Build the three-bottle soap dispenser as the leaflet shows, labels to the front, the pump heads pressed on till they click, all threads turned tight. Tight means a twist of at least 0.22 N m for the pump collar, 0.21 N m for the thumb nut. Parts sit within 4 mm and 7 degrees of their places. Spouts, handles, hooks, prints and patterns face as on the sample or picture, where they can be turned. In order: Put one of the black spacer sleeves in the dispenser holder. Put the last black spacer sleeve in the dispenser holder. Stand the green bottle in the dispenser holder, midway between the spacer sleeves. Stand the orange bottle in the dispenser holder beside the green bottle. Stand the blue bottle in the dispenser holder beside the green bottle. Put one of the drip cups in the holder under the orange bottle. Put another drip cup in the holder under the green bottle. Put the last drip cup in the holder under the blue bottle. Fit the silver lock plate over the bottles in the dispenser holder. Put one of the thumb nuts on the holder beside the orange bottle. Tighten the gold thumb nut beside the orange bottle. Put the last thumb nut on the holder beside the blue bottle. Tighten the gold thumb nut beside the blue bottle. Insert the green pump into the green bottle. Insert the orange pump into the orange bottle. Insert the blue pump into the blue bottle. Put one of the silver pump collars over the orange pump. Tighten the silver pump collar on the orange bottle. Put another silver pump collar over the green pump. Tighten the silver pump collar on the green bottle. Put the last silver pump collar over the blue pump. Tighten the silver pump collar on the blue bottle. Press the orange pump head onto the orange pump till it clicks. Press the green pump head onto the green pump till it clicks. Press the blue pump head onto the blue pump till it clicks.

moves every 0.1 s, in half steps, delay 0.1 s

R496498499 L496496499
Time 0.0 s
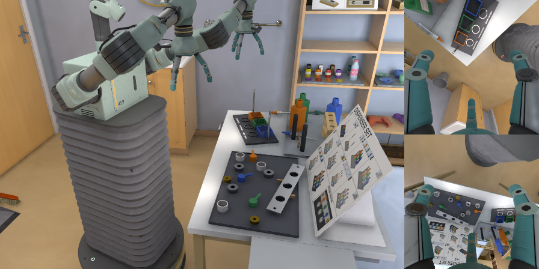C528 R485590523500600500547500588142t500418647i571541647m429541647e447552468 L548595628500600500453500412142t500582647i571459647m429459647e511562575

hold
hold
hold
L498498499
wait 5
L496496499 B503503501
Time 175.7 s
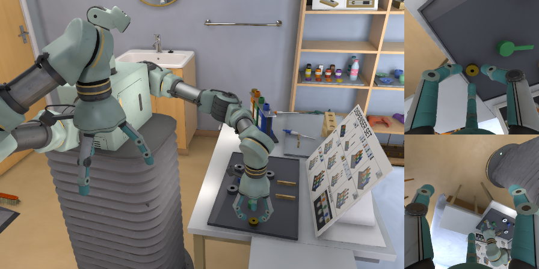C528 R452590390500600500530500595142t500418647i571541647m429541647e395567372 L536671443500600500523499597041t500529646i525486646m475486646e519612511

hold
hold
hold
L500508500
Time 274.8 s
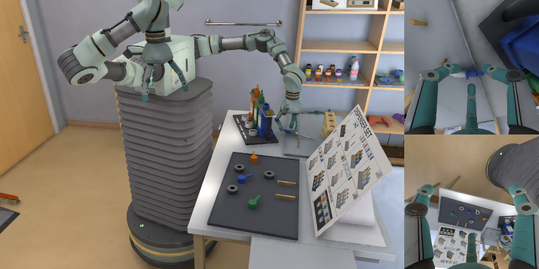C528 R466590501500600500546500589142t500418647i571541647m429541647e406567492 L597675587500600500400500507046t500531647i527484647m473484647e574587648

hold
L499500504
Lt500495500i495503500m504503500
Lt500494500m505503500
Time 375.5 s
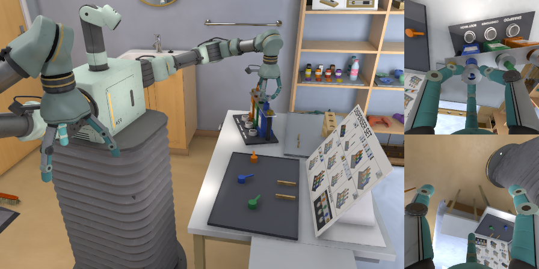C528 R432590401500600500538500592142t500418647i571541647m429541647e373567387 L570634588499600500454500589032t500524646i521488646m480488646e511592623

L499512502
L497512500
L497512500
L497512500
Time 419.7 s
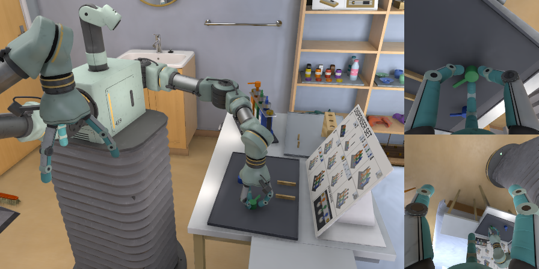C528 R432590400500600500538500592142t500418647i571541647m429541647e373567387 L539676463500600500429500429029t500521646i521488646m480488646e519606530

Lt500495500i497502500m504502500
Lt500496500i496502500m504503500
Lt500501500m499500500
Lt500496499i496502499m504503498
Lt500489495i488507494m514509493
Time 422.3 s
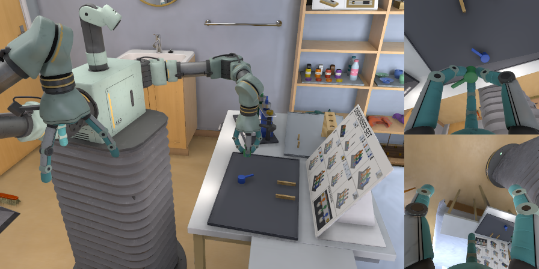C528 R432590400500600500538500592142t500418647i571541647m429541647e373567387 L539652513501600499501499400021t500517646i517490646m484490646e528595583

L514452638500444503500t500488494i484509491m516510491
L517454638500442503500
L521454638500442500500
L525452636500442500500
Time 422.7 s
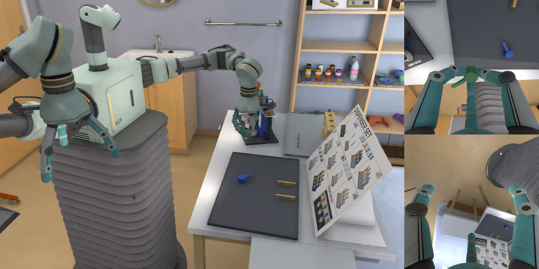C528 R432590400500600500538500592142t500418647i571541647m429541647e373567387 L542644536500600499534499406021t500517646i517490646m484490646e522592604

L531452635500444500500
L535452633502444501500
L538454633502444501500
L543452632500442500500
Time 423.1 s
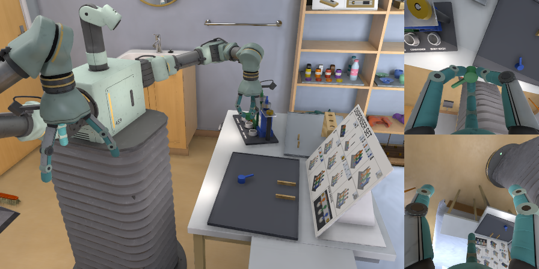C528 R432590401500600500538500592142t500418647i571541647m429541647e373567387 L548636559500600499563499422021t500517646i517490646m484490646e513589620

L546454631500444500500
L550454629500450500500
L550454629500456500500
L551456628500458500500
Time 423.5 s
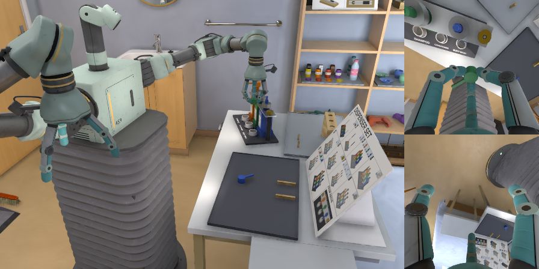C528 R432590401500600500538500592142t500418647i571541647m429541647e373567387 L556629581500600499584499445021t500517646i517490646m484490646e506586629

L550460629501454498500t500485493i482510489m518512489
L551470628503444500500t500483492i480512488m520513488
L549482621503434500500t500482491i478513486m522514486
L536496590502438501500
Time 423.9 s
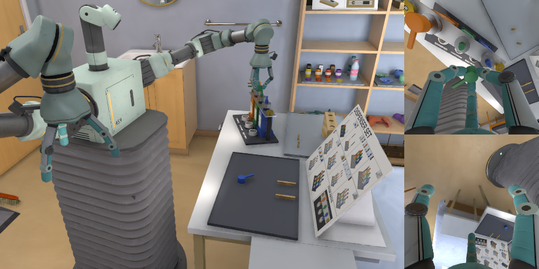C528 R432590401500600500538500592142t500418647i571541647m429541647e373567387 L565624602500600499596499473021t500517646i517491646m484490646e503584632

L520508554500448500500
L506508522500468500500
Lt500487494i484509491m516510491
hold
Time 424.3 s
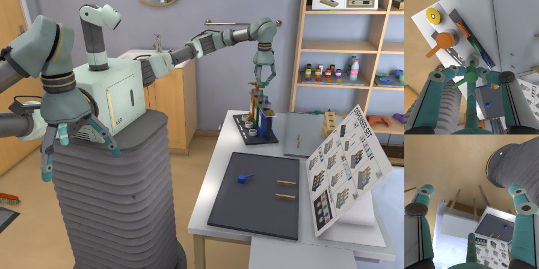C528 R432590401500600500538500592142t500418647i571541647m429541647e373567387 L568625609500600499600500496021t500517646i517491646m484490646e503585632

L497498500501500498500
hold
hold
hold
hold
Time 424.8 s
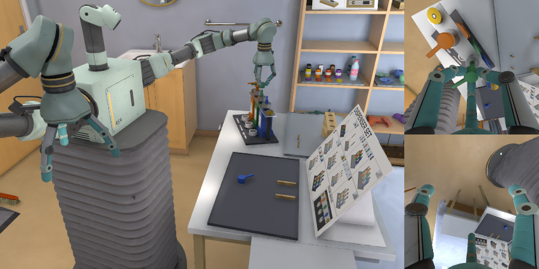C528 R432590401500600500538500592142t500418647i571541647m429541647e373567387 L568625609501600499600499497021t500517646i517491646m484490646e503585632

L497496498
hold
L496496495
L497496498
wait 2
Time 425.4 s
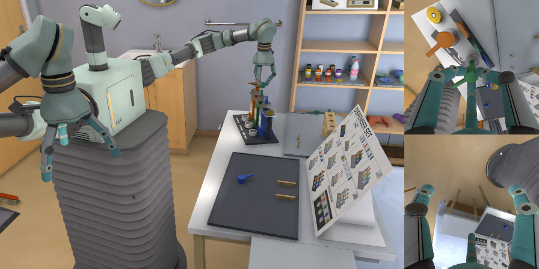C528 R432590401500600500538500592142t500418647i571541647m429541647e373567387 L567625609501600499600499496021t500517646i517491646m484490646e503585632

L497498500
L500502500500498500500
L501506498502496501500
L504510498
L501512498502496501500
L500512500500498500500
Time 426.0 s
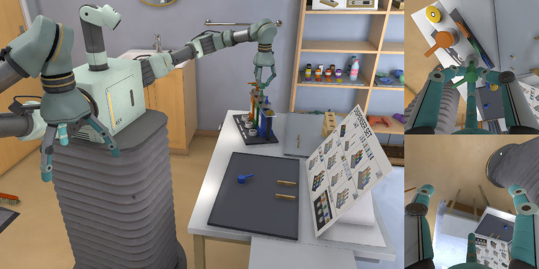C528 R432590401500600500538500592142t500418647i571541647m429541647e373567387 L568627609500600500600500498021t500517646i517491646m484490646e504586632

L497510500
L497510500
L497508500
L497506500
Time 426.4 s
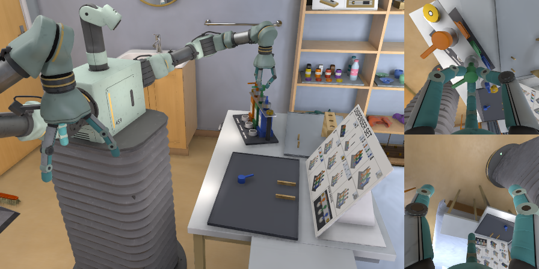C528 R432590401500600500538500592142t500418647i571541647m429541647e373567387 L568629608500600500600500499021t500517646i517491646m484490646e504587632

L497496500t500484492i481511488m519512489
hold
hold
Li481510489
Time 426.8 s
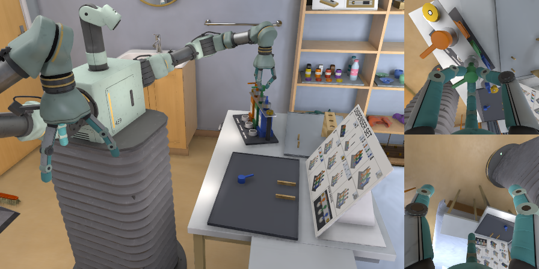C528 R432590401500600500538500592142t500418647i571541647m429541647e373567387 L568629608500600500600500499021t500517646i517491645m483490646e503587632

hold
hold
L499500502t500482490i478513486m522513486
L499504502t500480490i477513485m524514485
L499508502i477514485
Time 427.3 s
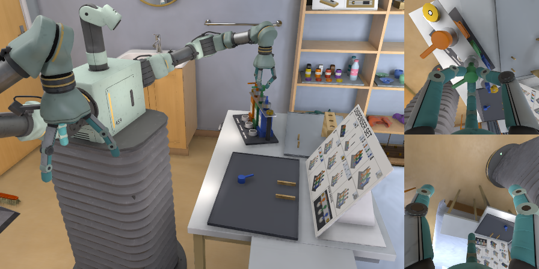C528 R432590401500600500538500592142t500418647i571541647m429541647e373567387 L568629608500600500600500499021t500517646i517491645m483490646e504587632

L497512500t500479489i475515483m526515483
L497516500t500476487i472516480m529517480
L499520502t500473483i468519475m533520475
L498522503
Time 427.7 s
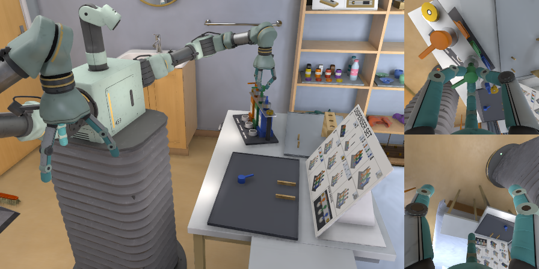C528 R432590401500600500538500592142t500418647i571541647m429541647e373567387 L568630608501600500600499499020t500517646i517491645m484490646e503587632

L498524503i468518475
L498528503
L499532504
L499534504
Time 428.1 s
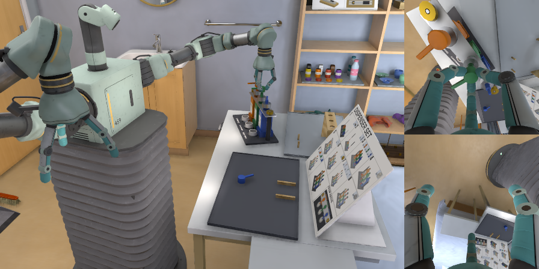C528 R431590400500600500538500592142t500418647i571541647m429541647e374567387 L568631608501600499600499499020t500516645i517491644m484490646e503588632

L498536506
L500500503499500502500i468518477m533519474
L499492504
hold
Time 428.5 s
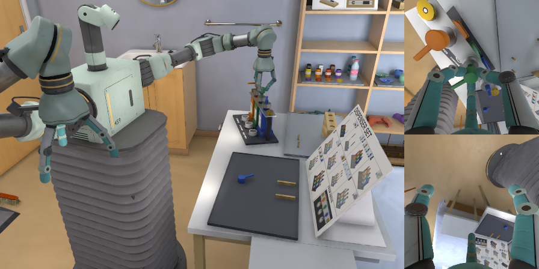C528 R431590400500600500538500592142t500418647i571541647m429541647e374567387 L568631608501600499600499499020t500516645i517491644m484490646e504588632

L498496503500500500500
hold
hold
Lt500478488i472516482m528517480
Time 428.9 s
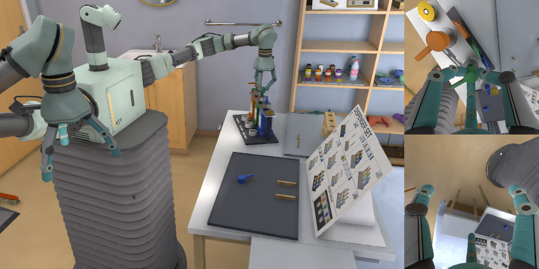C528 R432590401500600500538500592142t500418647i571541647m429541647e373567387 L568631608500600499600500499020t500516645i517490645m485490646e503588632

Lt500481490i476513486m524515484
L497496500
L496494502
hold
L497494500
L497494500t500479489i474514484m525516483
Lt500476486i471516480m528518479
Lt500474484i468518477m531519476
Lt500473483i467518475m533520474
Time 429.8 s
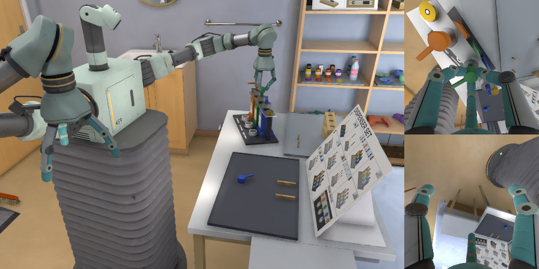C528 R432590401500600500538500592142t500418647i571541647m429541647e373567387 L568631609500600499600500499020t500517646i517491645m484490646e503588633

L497496500
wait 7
Lt500475485i470517478m530518477
L497494500500498500500t500488494i485508492m515509492
Lt500501500i500500501m500500501
Lt500502500i501499500m499499500
Lt500503500i502499500m498499500
L497494500t500503499i503498499m497499499
